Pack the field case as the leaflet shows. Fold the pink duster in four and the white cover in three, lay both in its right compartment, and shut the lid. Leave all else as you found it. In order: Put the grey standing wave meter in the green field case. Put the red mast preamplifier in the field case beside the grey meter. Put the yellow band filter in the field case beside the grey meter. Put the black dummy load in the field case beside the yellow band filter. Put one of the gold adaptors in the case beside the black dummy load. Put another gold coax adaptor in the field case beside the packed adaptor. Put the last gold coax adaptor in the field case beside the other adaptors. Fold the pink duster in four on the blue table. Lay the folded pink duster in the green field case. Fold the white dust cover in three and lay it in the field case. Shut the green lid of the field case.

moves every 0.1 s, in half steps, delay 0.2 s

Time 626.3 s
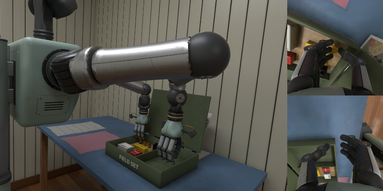C506 R532576423500600500429500429028t500476645i523522646m500522646r477522647e531486352 L502598544496600502543500590013t500517645i523488646m500485647r477489647e437500522

L494502500
hold
Lt500499499
hold
hold
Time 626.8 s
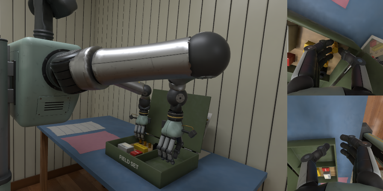C506 R532576423500600500429500429028t500476645i523522646m500522646r477522647e531486352 L502599544496600502543500590013t500516645i523488646m500485647r477489647e437500522

hold
L496500499497500503500
L499500498495500506500t500497499m500503499
Li500501500r500500499
Lm500504499
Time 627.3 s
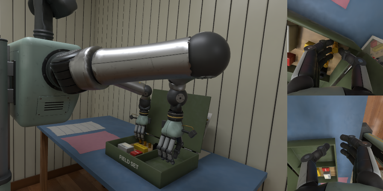C506 R532576423500600500429500429028t500476645i523522646m500522646r477522647e531486352 L502599544494600500543503590013t500517645i523488646m500485647r477489647e440502518

Lt500497499
hold
Lt500496499r500501500
hold
hold
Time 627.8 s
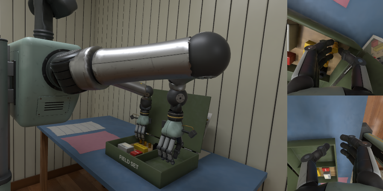C506 R532576423500600500429500429028t500476645i523522646m500522646r477522647e531486352 L503599544494600500543503590013t500516645i523488646m500485647r477489646e441503518

Lt500498499
Lr500499500
L493498498t500499500i500499500m500503499
hold
Lr500499501
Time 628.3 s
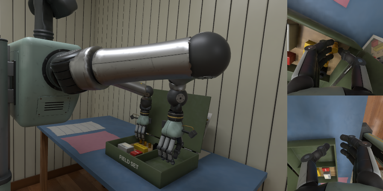C506 R532576423500600500429500429028t500476645i523522646m500522646r477522647e531486352 L503599544494600500543503590013t500516645i523488646m500485647r477490646e440503518

hold
hold
hold
L493502498504500505500
L493502498507500508500
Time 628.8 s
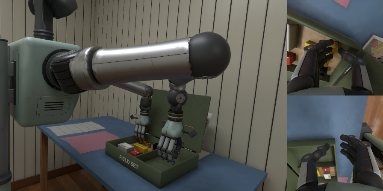C506 R532576423500600500429500429028t500476645i523522646m500522646r477522647e531486352 L503599543494600500543503590013t500516645i523488646m500485647r477489647e440503518

L496502495
L497504497
L494508500
L492510500
Lm500502499
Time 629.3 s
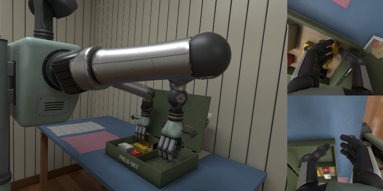C506 R532576423500600500429500429028t500476645i523522646m500522646r477522647e531486352 L503601543490599503543502590013t500516645i523488646m500485647r477489647e444506512

hold
hold
hold
hold
hold
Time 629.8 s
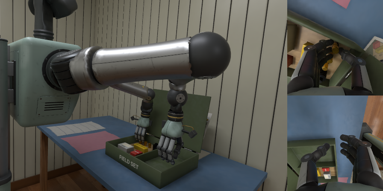C506 R532576423500600500429500429028t500476645i523522646m500522646r477522647e531486352 L503602543490599503543502590012t500516645i523488646m500486647r477489647e444507511

hold
L493502498
L493506498
L493510498
L495508497i500499500r500498500
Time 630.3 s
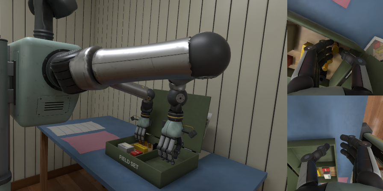C506 R532576423500600500429500429028t500476645i523522646m500522646r477522647e531486352 L503602543490599503543502590011t500515645i523488646m500486646r477489647e444507511

hold
L494498500
hold
L494498500r500499500
hold
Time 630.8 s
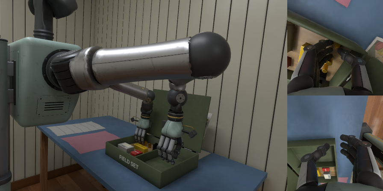C506 R532576423500600500429500429028t500476645i523522646m500522646r477522647e531486352 L503604543490599503543502590010t500515645i523487646m500487646r477487647e444508511

hold
hold
L493498496500502500500t500502500i500498500m500498500r500498500
L493498496502504499500t500506500i500495500m500494500r500495500
L492498494504504501500t500509500i500491500m500491500r500492500
L490498495504506501500t500511500i500489500m500489500r500489500
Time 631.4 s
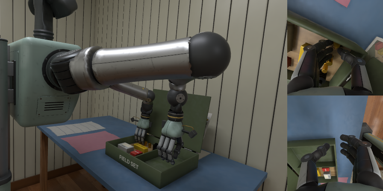C506 R532576423500600500429500429028t500476645i523522646m500522646r477522647e531486352 L503604543490599503544502590011t500516645i523486646m500486646r477486647e444508511

L491498492504506501500
L490498493504506501500
L491498492504508501500
L492496494504508501500
L491498492504508501500
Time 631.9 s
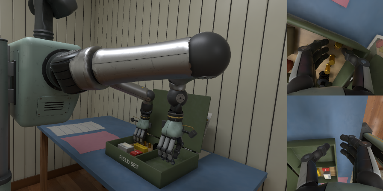C506 R532576423500600500429500429028t500476645i523522646m500522646r477522647e531486352 L502604542489599508549498587034t500527645i523474646m500475646r477474647e443505514

L492498494504506501500
L493490496
L494482495
L496468493
L495456489
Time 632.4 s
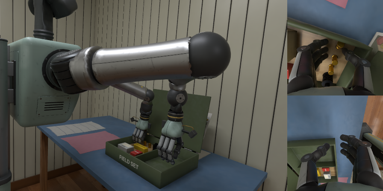C506 R532576423500600500429500429028t500476645i523522646m500522646r477522647e531486352 L501603541489599512554496584035t500527645i523474646m500474646r477474647e442502516

L492448486
L487446483
L484450482
L483460484
L486478489
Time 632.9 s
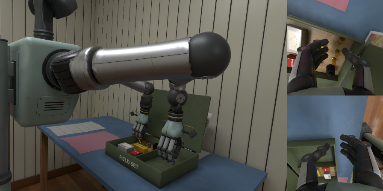C506 R532576423500600500429500429028t500476645i523522646m500522646r477522647e531486352 L500591537489599512554496584035t500527645i523474646m500474646r477474647e438492521

hold
hold
hold
hold
hold
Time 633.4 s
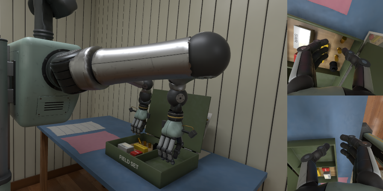C506 R532576423500600500429500429028t500476645i523522646m500522646r477522647e531486352 L498587536489599512553496584035t500527645i523474646m500474646r477474647e437490522

hold
L498498501
hold
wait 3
L491498498 B501499500
L489498497 B503498500
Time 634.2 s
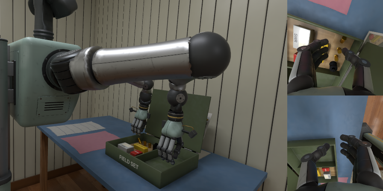C506 R532576423500600500429500429028t500476645i523522646m500522646r477522647e531486352 L499587536489599512553496584035t500527645i523474646m500474646r477474647e437490522

L487498498 B505498500
L484500496 B506497500
L480500495 B508496500
L477498494 B509495500
L476498495 B510494500
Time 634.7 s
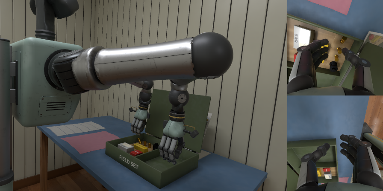C506 R535576424500600500429500429028t500476645i523522646m500522646r477522647e534486353 L498587536489599512553496584035t500527645i523474646m500474646r477474647e437489526

L472500491e487490512 B511494500
L471498492 B512494500
L469498492 B513493500
L467498493 B514492501
L468498491 B514492501
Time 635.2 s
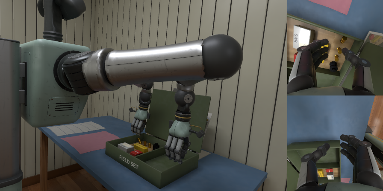C506 R541576425500600500429500429028t500476645i523522646m500522646r477522647e541487355 L498587536489599512553496584035t500527645i523474646m500474646r477474647e438486533

L468498490 B514493500
L466498491 B514492500
L466498491 B514492500
L466498491 B514493500
L468498490 B514493500
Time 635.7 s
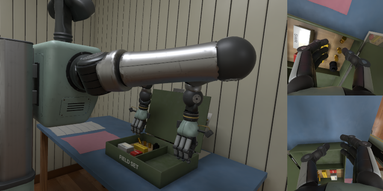C506 R550576428500600500429500429028t500476645i523522646m500522646r477522647e550487357 L498587536489599512553496585035t500527645i523474646m500474646r477474647e440485540

L469500492 B513493500
L473500493 B512493500
L473498493 B511494500
L475498493 B510494501
L477498494 B509495500
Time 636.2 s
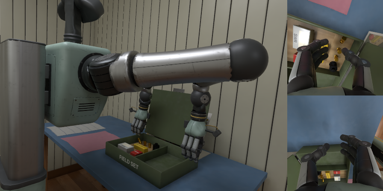C506 R558576430500600500429500429028t500476645i523522646m500522646r477522647e557487359 L499587536489599512553496584035t500527645i523474646m500474646r477474647e443484546

L480498495 B508496500
L482498497 B506497500
L487500499 B504498500
L491498496 B503498500
L493498498
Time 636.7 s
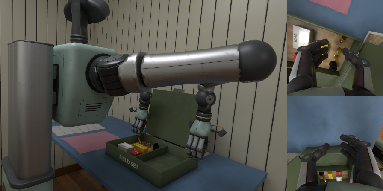C506 R562576432500600500429500429028t500476645i523522646m500522646r477522647e561487361 L499587536489599512553496585035t500527645i523474646m500474646r477474647e444484550

hold
hold
hold
Li500488500m500510500r500495500
Li500481502
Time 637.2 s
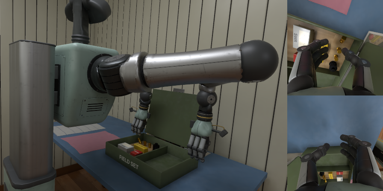C506 R563576432500600500429500429028t500476645i523522646m500522646r477522647e562487361 L499587536489599512553496585035t500527645i523474646m500474646r477474647e444484550

Li500481501m500508500
Li500484500
Li500487500
Li500490500
Li500493500
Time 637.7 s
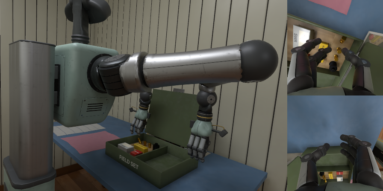C506 R563576432500600500429500429028t500476645i523522646m500522646r477522647e562487361 L499587536489599511553496585026t500527645i523452648m500483646r477469647e444484550

Li500493500
hold
Li500495500
Li500495500
Li500495500
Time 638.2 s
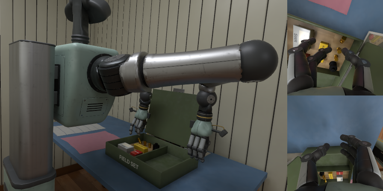C506 R563576432500600500429500429028t500476645i523522646m500522646r477522647e562487361 L499587536489599511553496585026t500527645i523440648m500484646r477469647e444484550

Li500495500
Li500495500
L498498501i500495500
Li500494499
Li500495499
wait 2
L501518512e512502492
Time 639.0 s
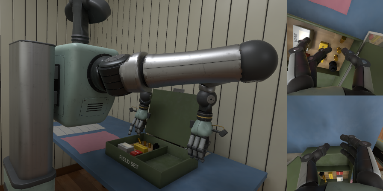C506 R563576432500600500429500429028t500476645i523522646m500522646r477522647e562487361 L499587536489599511553496585026t500527645i523427647m500484646r477469647e444484550

L505536526501502502500e519504488
L506542529e515514494
L503540526e506522500
L499538519499500498500e506524500
L496534514
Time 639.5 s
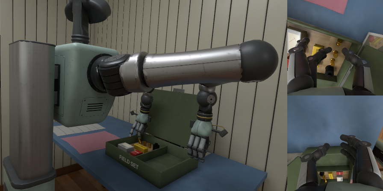C506 R563576432500600500429500429028t500476645i523522646m500522646r477522647e562486361 L500595541488599512554497584026t500527645i523427647m500484646r477469647e447487548

L496528507
L493526506500500500500
L495520504
L495512504e499518502
L496506501e499516502
